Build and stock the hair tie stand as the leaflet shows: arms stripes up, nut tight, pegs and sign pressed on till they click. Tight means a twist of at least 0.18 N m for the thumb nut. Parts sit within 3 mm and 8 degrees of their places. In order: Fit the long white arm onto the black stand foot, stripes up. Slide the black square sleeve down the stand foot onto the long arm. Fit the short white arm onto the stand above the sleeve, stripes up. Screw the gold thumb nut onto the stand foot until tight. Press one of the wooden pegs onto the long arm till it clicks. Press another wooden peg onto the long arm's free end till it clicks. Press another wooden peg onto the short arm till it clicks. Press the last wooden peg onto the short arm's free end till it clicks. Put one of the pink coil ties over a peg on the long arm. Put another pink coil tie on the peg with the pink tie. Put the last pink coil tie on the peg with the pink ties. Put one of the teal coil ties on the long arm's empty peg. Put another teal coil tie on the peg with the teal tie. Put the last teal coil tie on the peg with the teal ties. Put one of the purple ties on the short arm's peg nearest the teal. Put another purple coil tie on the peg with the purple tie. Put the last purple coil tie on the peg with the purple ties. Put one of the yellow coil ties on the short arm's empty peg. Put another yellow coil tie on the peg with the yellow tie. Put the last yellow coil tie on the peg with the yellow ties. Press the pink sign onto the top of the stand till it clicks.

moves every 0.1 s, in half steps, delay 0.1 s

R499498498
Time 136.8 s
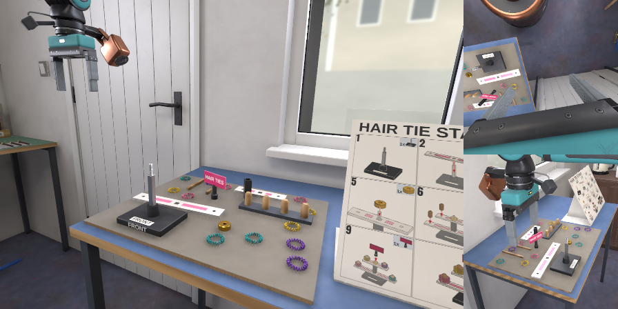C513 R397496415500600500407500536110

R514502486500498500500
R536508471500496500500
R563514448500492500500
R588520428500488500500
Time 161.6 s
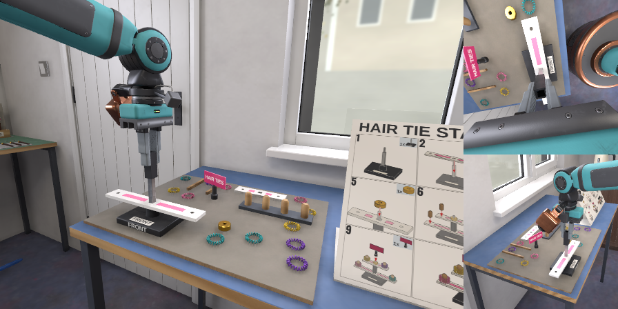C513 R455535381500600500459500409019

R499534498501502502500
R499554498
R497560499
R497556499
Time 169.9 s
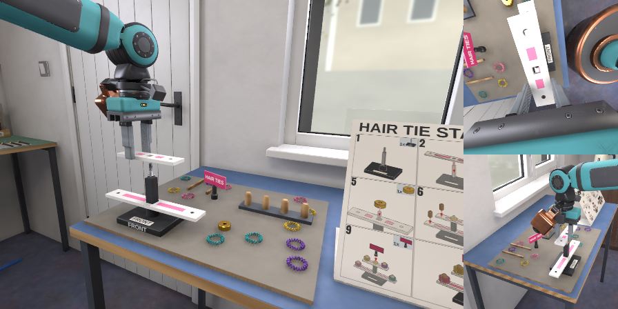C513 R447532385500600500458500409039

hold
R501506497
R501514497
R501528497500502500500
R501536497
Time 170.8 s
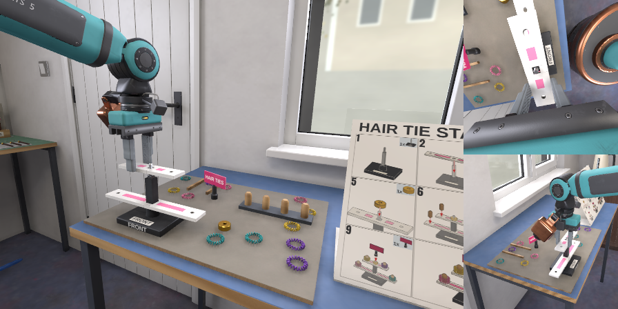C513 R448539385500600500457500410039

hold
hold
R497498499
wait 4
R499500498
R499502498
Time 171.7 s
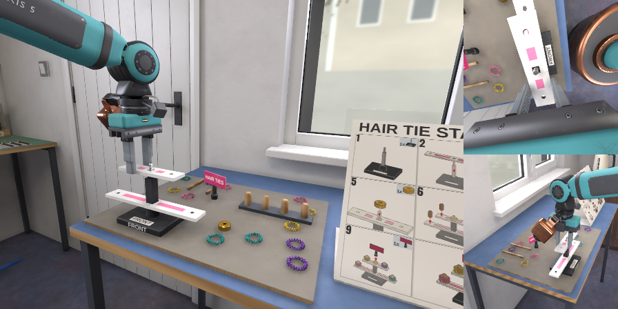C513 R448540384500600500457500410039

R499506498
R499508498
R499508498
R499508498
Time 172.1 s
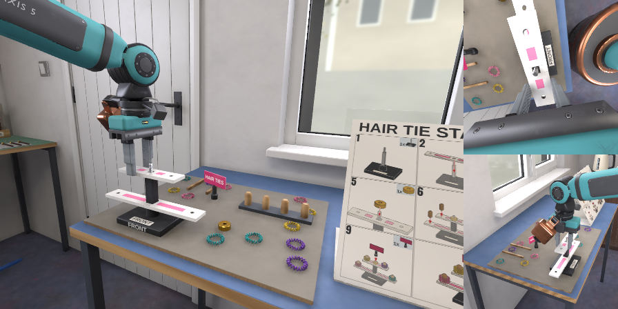C513 R448541384500600500457500410039

R497506499
hold
hold
hold
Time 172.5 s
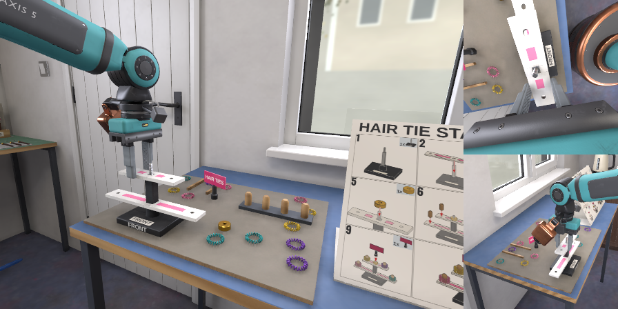C513 R448543384500600500457500410039

R499498498500500500513
hold
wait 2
R500494500
R502474499
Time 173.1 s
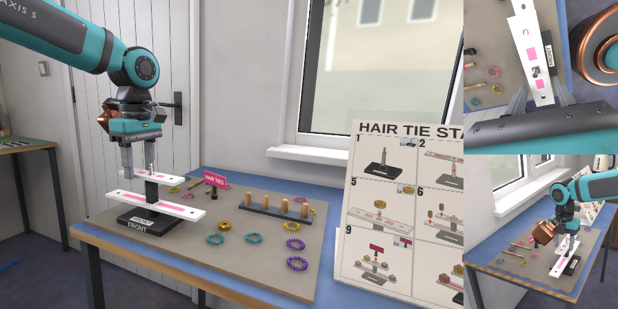C513 R448543384500600500457500410052

R505450497500502500492
R522432494500508500500
R543428489500516500500
R574440484500526500500
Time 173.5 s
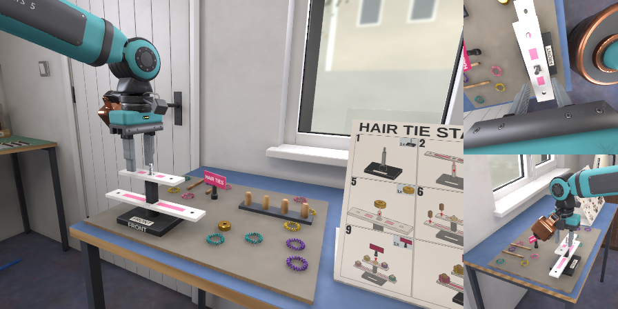C513 R449537384500600500456500410044

R601456478500536500500
R621478474500544500500
R631500472500548500500
R635524472500548500500
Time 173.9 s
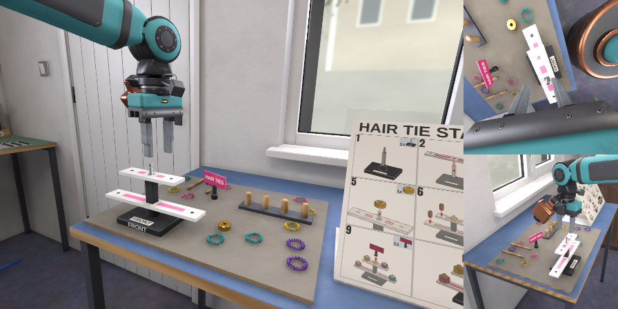C513 R462529382500600500442500419044

R633546473499546498500
R624566474499544499500
R612584476499540499500
R593600478500534497500
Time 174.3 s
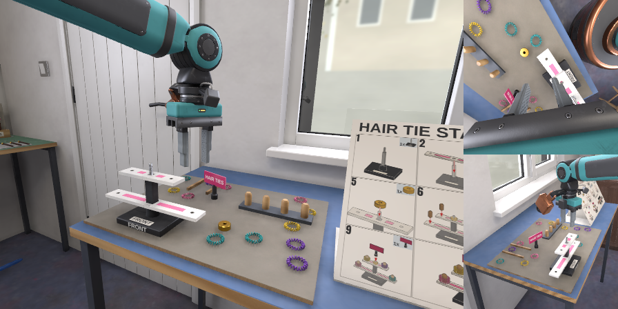C513 R483535378499600500423499436044

R575608483500526497500
R548604489499518497500
R528594493
R512572495501506498500
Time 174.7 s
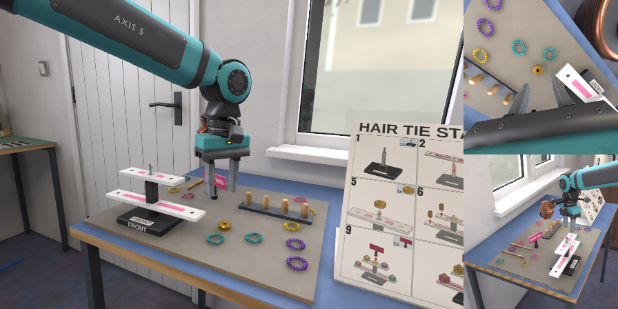C513 R497551375499600500414499449044

R504552498
R501528498
R498514499
hold
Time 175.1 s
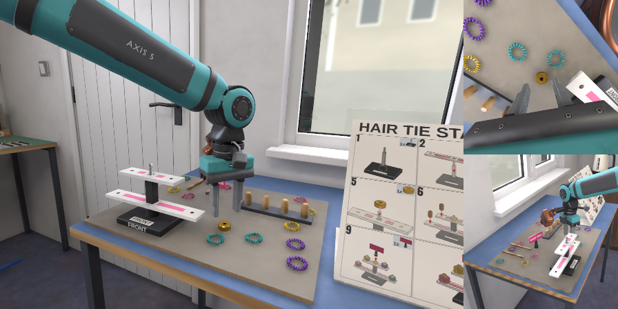C513 R499561375500600500412500452044

hold
hold
hold
R496516498
R496534498
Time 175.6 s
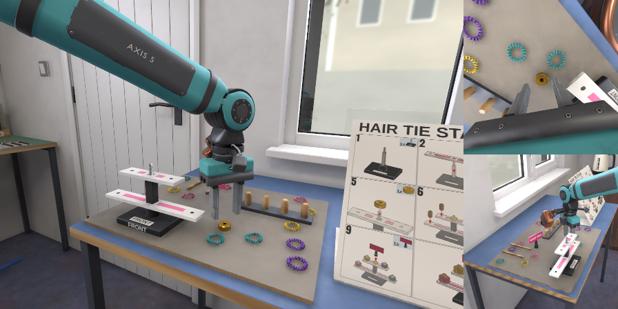C513 R499562375500600500412500452044

R496546498
R496542498
R496526498
R496512498
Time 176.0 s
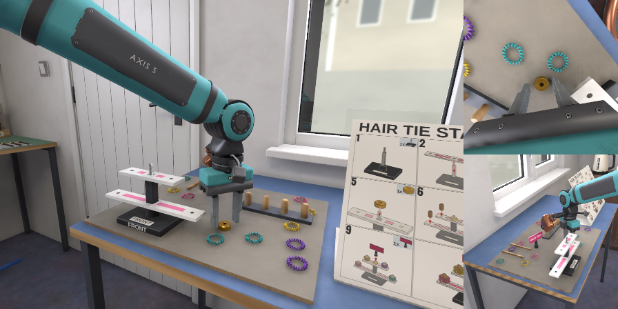C513 R499568374500600500412500452044

hold
hold
hold
R498496499500500500460
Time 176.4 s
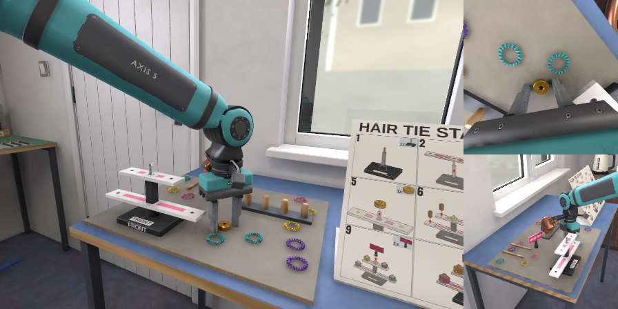C513 R498570374500600500412500452044

R498496499500500500460
R498496499500500500462
hold
R498494499
R498474499
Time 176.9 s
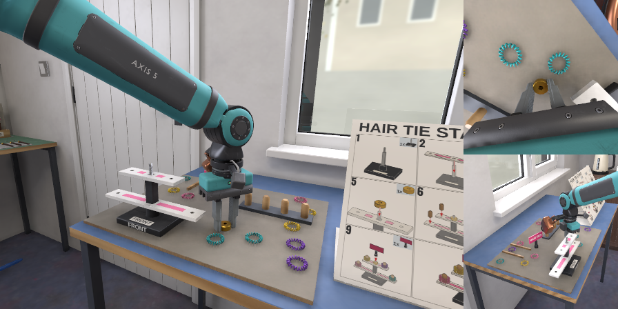C513 R498570374500600500412500452027

R496446498
R494412499
R488390500500496500500
R476376503500490500500
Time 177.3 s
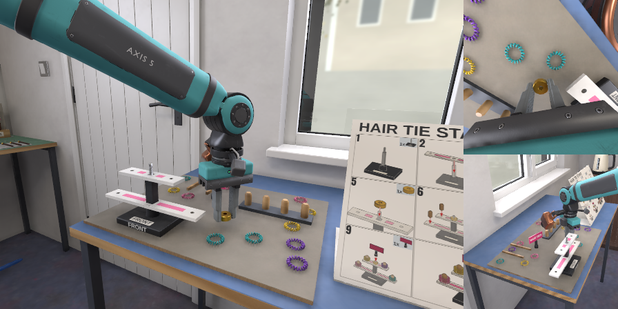C513 R498562374500600500412500452027

R458374506500482500500
R433380508500474500500
R414392511500468500500
R397408514500460500500
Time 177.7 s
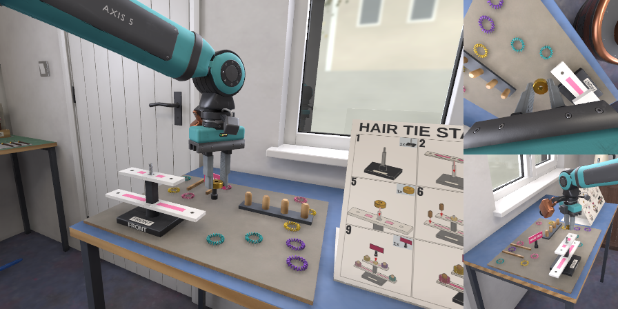C513 R492543375500600500418500443027

R389422516500456500500
R382440518499454502500
R383454517499454501500
R391468516499456501500
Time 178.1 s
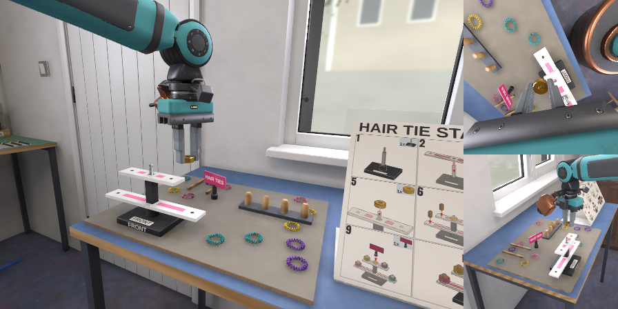C513 R475531378501600500433500426027

R401478512501460502500
R417488512501468502500
R434496509501474502500
R455508506
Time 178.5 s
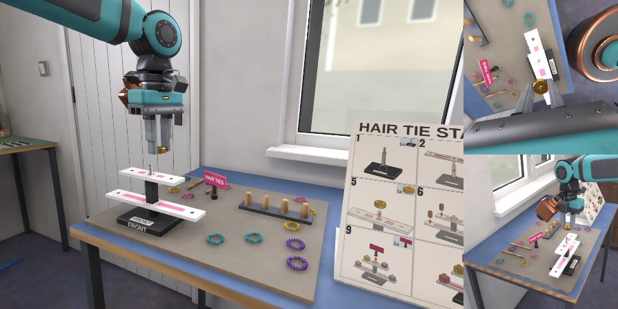C513 R460527380500600500450500413027

R474520503500490500500
R487528500
R494528501
R497520499
